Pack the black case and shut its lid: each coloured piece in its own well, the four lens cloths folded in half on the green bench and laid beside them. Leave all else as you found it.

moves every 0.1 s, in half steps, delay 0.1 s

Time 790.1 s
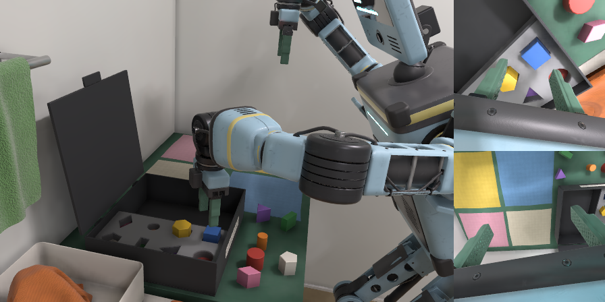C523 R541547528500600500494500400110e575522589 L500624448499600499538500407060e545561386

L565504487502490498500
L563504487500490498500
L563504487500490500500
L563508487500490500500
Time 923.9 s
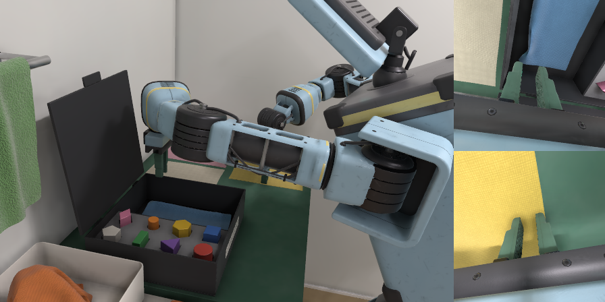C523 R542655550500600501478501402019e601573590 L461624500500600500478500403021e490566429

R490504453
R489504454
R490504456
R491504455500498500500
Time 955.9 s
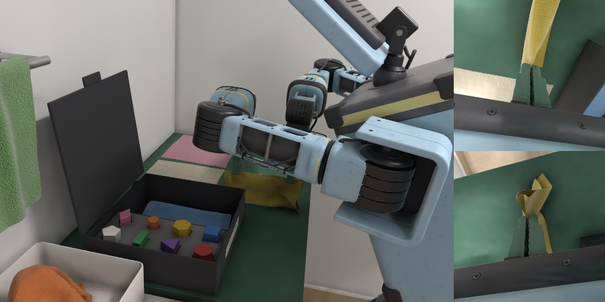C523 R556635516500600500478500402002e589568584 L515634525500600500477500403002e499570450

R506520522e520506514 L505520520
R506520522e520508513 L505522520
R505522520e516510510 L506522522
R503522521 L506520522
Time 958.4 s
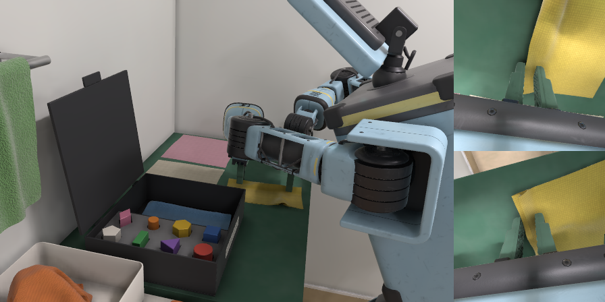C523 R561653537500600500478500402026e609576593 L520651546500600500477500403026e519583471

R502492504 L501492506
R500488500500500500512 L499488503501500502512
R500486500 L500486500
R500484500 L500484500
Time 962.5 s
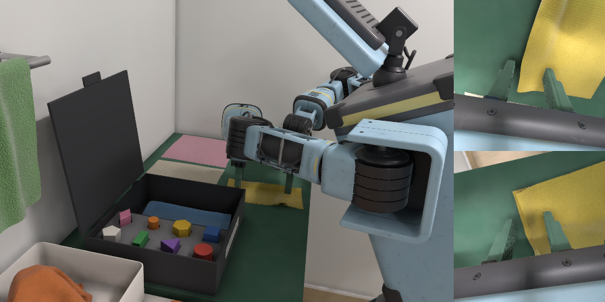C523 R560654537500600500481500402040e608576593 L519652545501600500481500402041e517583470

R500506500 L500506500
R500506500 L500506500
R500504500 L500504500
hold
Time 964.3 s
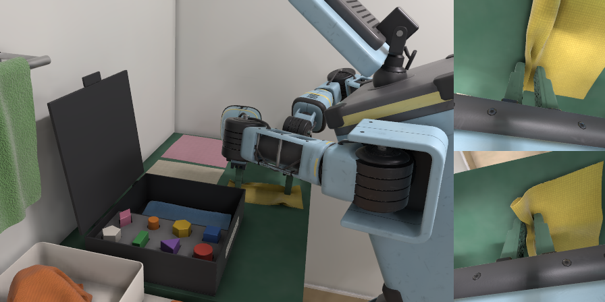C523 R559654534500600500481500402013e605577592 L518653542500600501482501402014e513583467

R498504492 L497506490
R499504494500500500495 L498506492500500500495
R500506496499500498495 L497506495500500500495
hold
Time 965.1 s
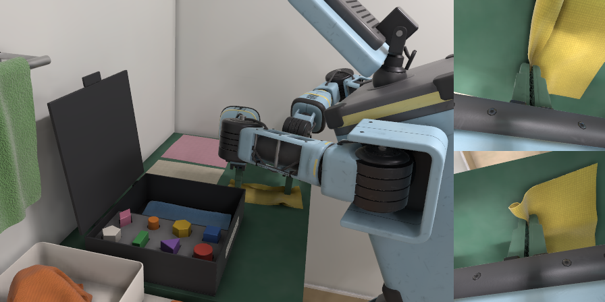C523 R559654533500600501481501402002e603577591 L518653541501600501481501402003e512583466

hold
hold
R501506497
hold
R501504497
hold
hold
hold
R501506497
hold
R501504497
hold
hold
hold
R501506497
hold
R501504497
hold
hold
hold
R501506497
hold
R501504497
hold
hold
hold
R501506497
hold
R501504497
hold
hold
hold
R501506497
hold
R501504497
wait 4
R501506497
hold
hold
R501504497
hold
hold
R500494496 L497496495498500501500
R500484491 L497486490
R498470487 L495470489
R497460486 L494460487
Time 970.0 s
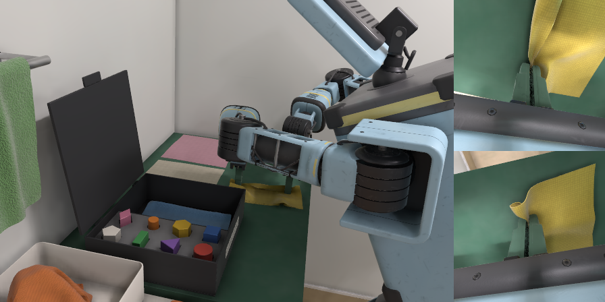C523 R559652532500600500481500402002e603576591 L518651540500600500481500402003e510581464

R495454485 L494454487
R492454484497502499500 L493454486498502501500
R490454485 L488452486
R486454485 L484456486
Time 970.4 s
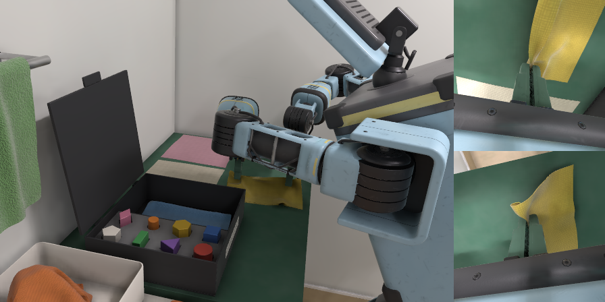C523 R558642529500600499480499402002e601571590 L516641537500600500480500402003e507575461

R483454484 L482456486e487472486
R481454485e479468488 L482456486e488468486
R481456485 L480456487
R480456486500502500500 L480456487500502500500
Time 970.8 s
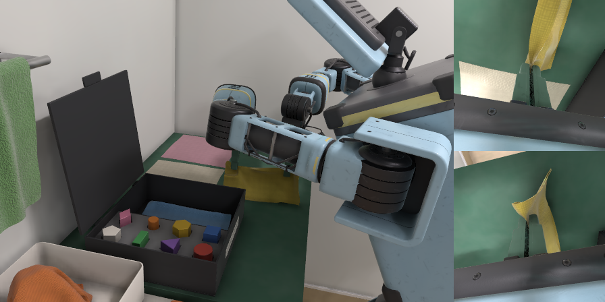C523 R554632526500600499480499402002e597565588 L512631534500600500480500402003e504569458

R480458486 L480458486
R479456484 L478456486
R479456484 L478456486
R480456486 L478458486
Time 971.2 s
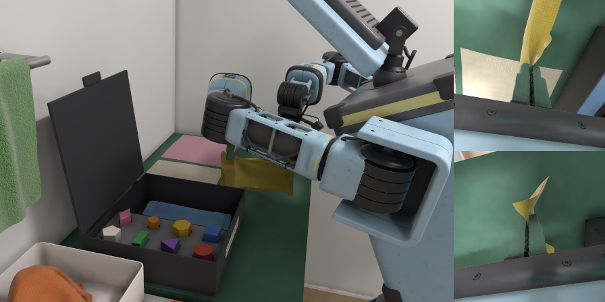C523 R549623522500600499479499402002e592560585 L508622531500600500479500402003e502565454

R480458486 L479456488
R480456486500502500500e486470485 L479456488
R480456486 L478458486500502500500e496470487
R480456486 L480456486e496470488
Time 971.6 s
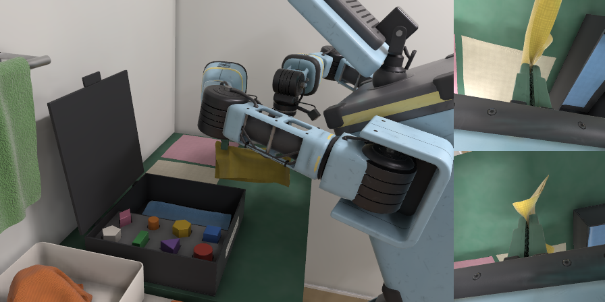C523 R545614519500600499478499402002e589554581 L504613528500600500479500402003e501560451

R482460486 L480458487
R485468487 L484468490
R487474491 L486474494
R490480494 L491480495
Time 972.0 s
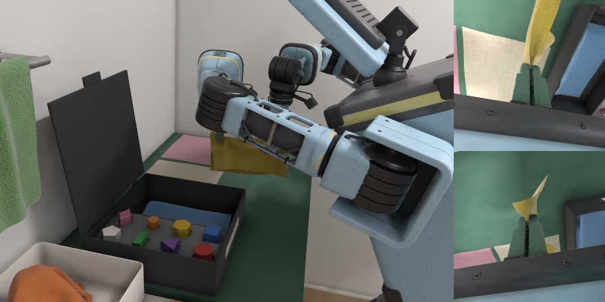C523 R541606517500600499478500402002e586550578 L500604525500600500478500402003e500556449

L495490498
L497496499
hold
R500500500
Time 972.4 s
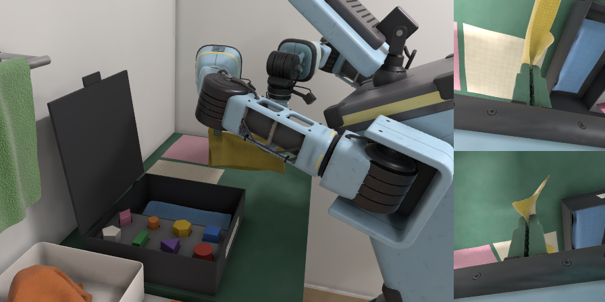C523 R540604516500600500478500402002e586550578 L499602525500600500478500402003e500556448

hold
hold
hold
hold
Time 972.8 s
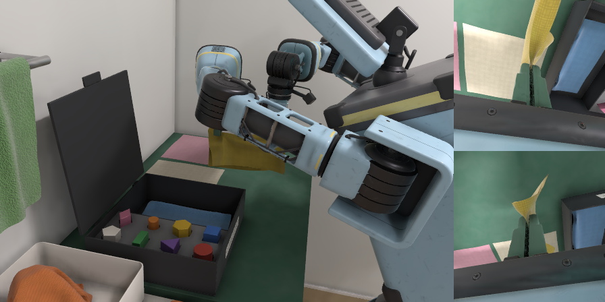C523 R540604516500600499478500402002e586550578 L499602525500600500478500402003e500556448

hold
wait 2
R494500496 L493500495498500501500
R486500489498502501500 L484500490
R476500483 L474500484
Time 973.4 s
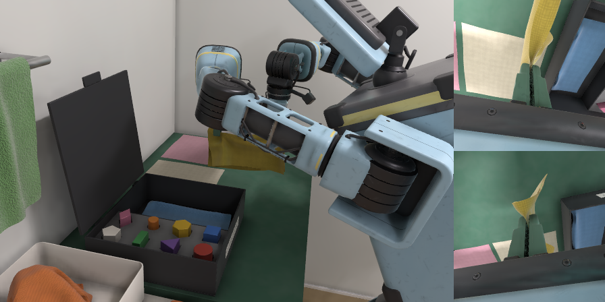C523 R539604515500600499478499402002e585550577 L498602524500600499478499402003e500556448

R467498478498500501500 L467500478498502501500
R463498476 L462500476
R463500476498500501500 L462500476497500499500
R463500476 L462498476
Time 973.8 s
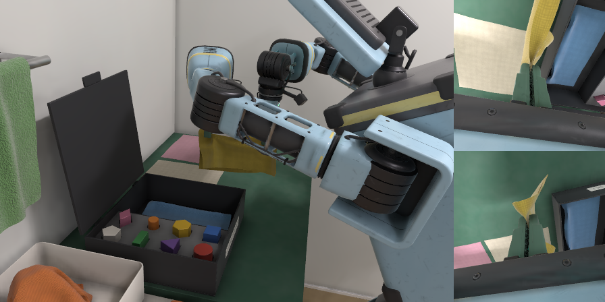C523 R531604510500600498478498403002e579550572 L490602519500600498478498403003e497556444

R463498474496500500500 L462498476496500502500
R463498474 L461498475
R463500474 L461500475496500502500e492496484
R461500475498500501500 L461500475e494496483
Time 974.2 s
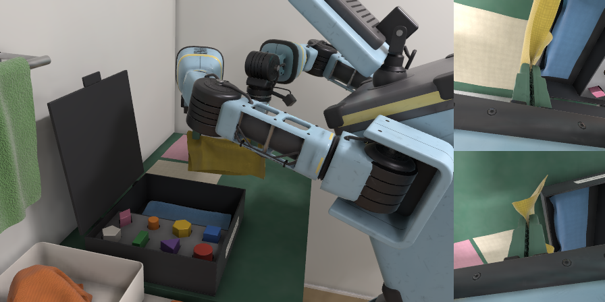C523 R523603505500600496478496403002e572551565 L482602513499600496478496403003e496556441

R461498475496500502500 L461498475498500501500e493498486
R463498476e479498470 L461498475498500501500e491498487
R463498476 L462498476496500502500
R463498474498500501500 L462498476
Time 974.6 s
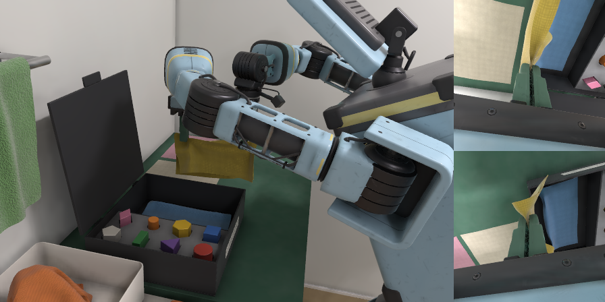C523 R515603499499600494478494403002e567551558 L474602508499600494478494403003e494556438

R463502474496500502500 L461500475498500501500
R463500474 L460500473498500501500
R464500473498500501500 L464500471496500502500
R469500468498502501500 L467502469
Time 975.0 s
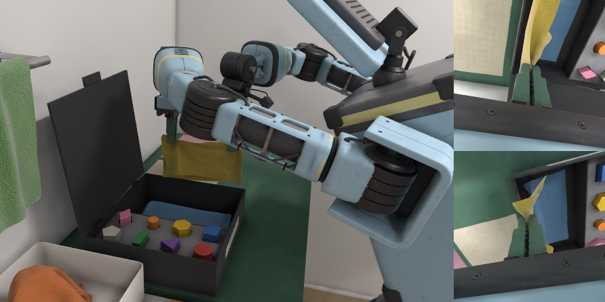C523 R507603493498600493478492403002e562552551 L466602502498600492478492403003e493556435

R472502467496500500500 L471502468496500502500
R474504461490500503500 L473502462490500503500
R477506458487500504500 L475504459486500503500
R481506456485500505500 L481504456487500504500e497490486
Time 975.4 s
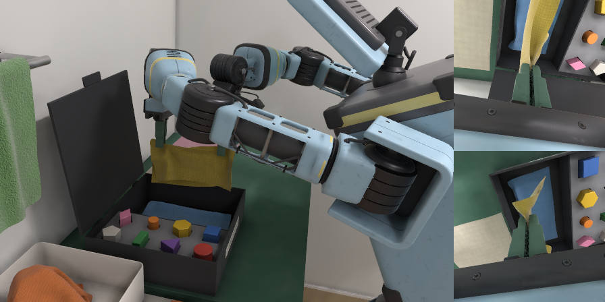C523 R501604485497599486477486404002e559555545 L460602494497599486478486404003e492557432

R485506456484500503500 L484506454485500505500
R488508453484500503500 L486506453485500505500
R489510454486500503500 L488510457484500503500
R490516456484500503500 L488516457484500503500
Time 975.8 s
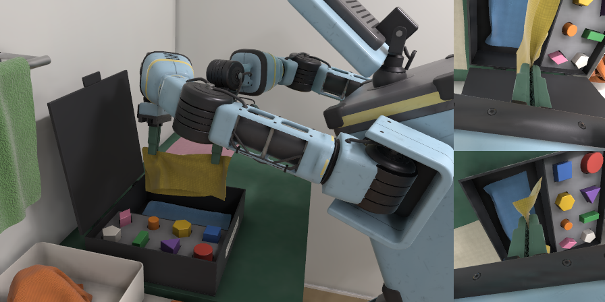C523 R498605475495597476478475406002e557559541 L457604484494597475479474406003e491556428

R491524460484500503500 L492524461484500503500
R492532470490500503500 L493532468490500503500
R496538478496500502500 L493538477
R497540486 L495540485
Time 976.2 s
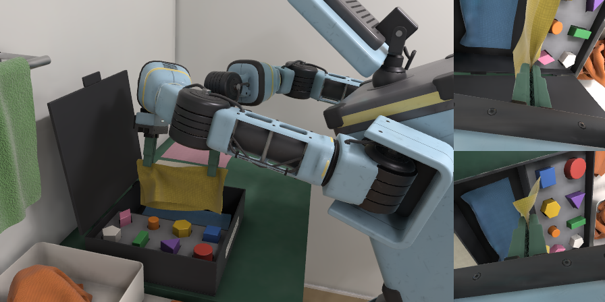C523 R497612468493595468478468408002e555564539 L456610477493594468479467408003e489559424

R497544490 L498544492
R498544496e500516500 L499544498
R499544498 L499546498
R499540498 L499540498
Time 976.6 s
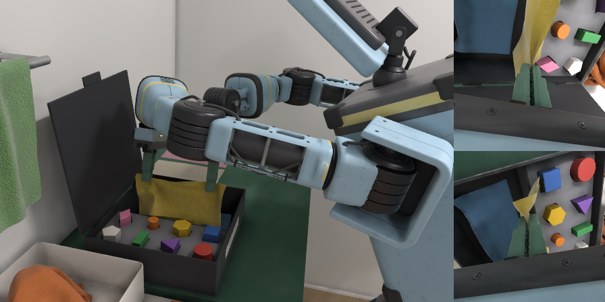C523 R497621467493595468479467408002e555568539 L455620476493595468479467408003e488563423

R501536497 L501536497e498510501
R500528500 L499526498
R500518500 L500518500
R500510500 L500510500
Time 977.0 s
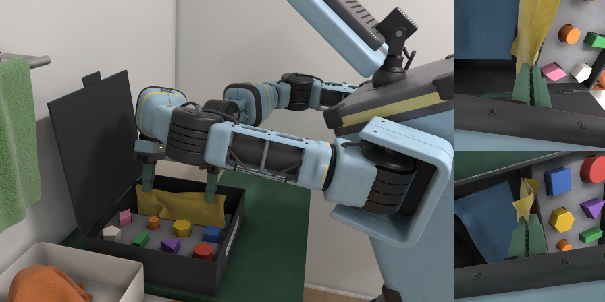C523 R497627467493595468479467408002e554572538 L455626476493595468479467408003e488565423

hold
hold
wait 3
R501502502 L499502503502500499500
R501504506502500499500 L501504506
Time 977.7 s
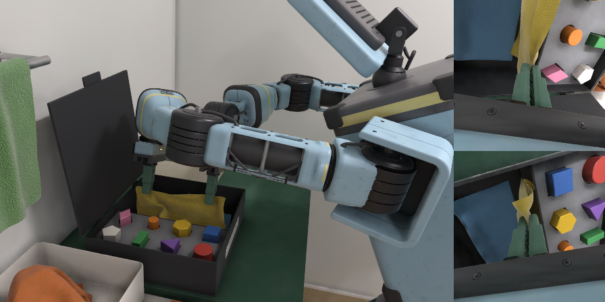C523 R497628467493595468479467408002e555572539 L455626476493595469479468408003e488566423

R503506512504500500500 L503506512504500500500
R504506513506500499500 L504508513506500499500
R504506513506500499500 L504508513508500498500
R503506514505500497500 L503506514
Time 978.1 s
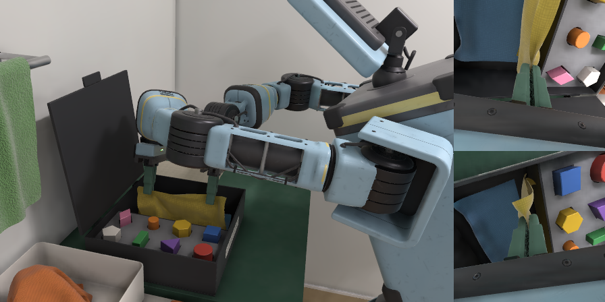C523 R497629469493596472478471407002e555572539 L456628479494596473479472406003e488567423

R502506513505500497500 L501504511504500500500
R502504508 L502504508504500500500
hold
hold
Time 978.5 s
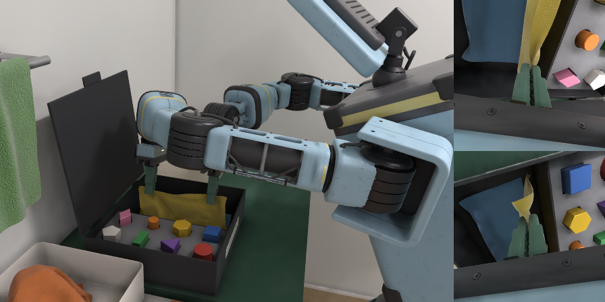C523 R498630471494596474478474406002e555571539 L457629480494597475479474406003e488568423

hold
hold
hold
hold
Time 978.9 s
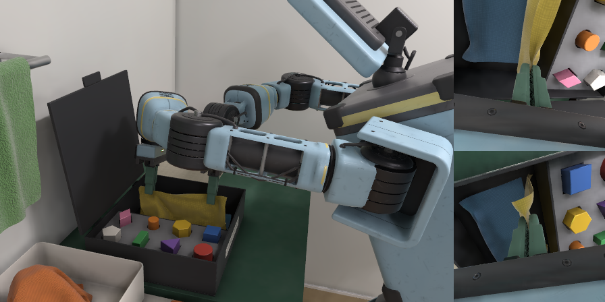C523 R498630471494596474478474406002e555571539 L457629480494597475479474406003e488568423

hold
R501506502503500501500 L502506504502502499500
R503514505504500500500 L501512506
R502520508506498499500 L502520508504500498500
R502524513506498499500 L503524510505500497500
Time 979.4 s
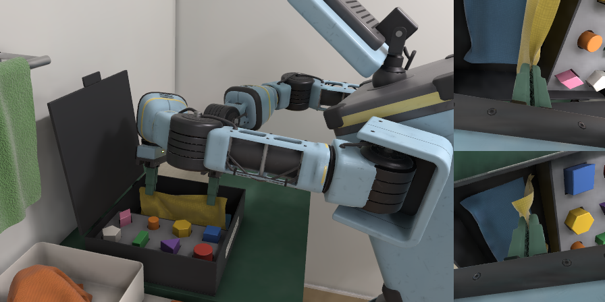C523 R498632472494597476478476405002e555572539 L457630481494597476478476406003e488569423

R503528514508500498500 L504526513508500498500
R503528516510500497500 L504528518510500497500
R504526518510500497500 L504528518510500497500
R505526520510500497500 L505526520512500496500
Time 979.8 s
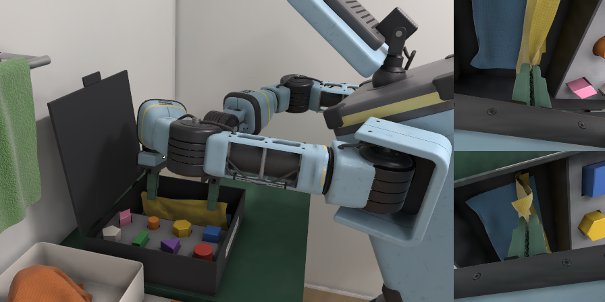C523 R498637475496598483479482404002e554573538 L457636484496598482478482404003e488573424

R505526520510500497500 L505526520512500496500
R505526520510500497500 L505526520510500497500
R505526520512500496500 L506526522511500499500
R504524522510500497500 L506524522511500499500
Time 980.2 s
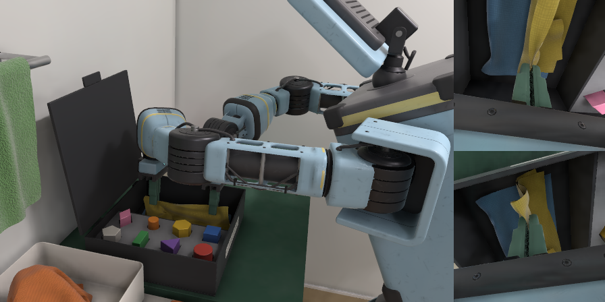C523 R500643479498599490478490403002e554575538 L458642489498599490477490403003e488577424

R504524522510500497500 L506522522510500497500e503508505
R507522523508500498500 L505522524510500497500
R506518522508500498500 L506520522508500498500
R505516520506500499500 L504518518506500499500
